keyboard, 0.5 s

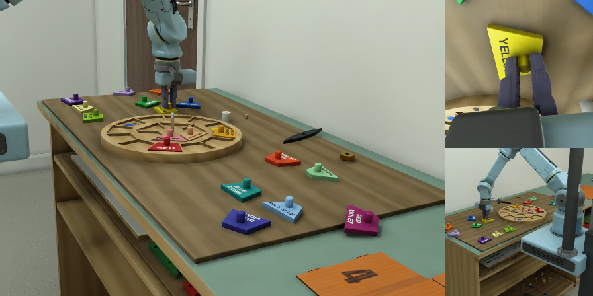R -133 331 1383, 1 100 1, 84 -1 54, 11. Base. Camera 1126, 1 31 95, 100 -4 0

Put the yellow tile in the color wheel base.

> d13 r52 s18 e16 x11
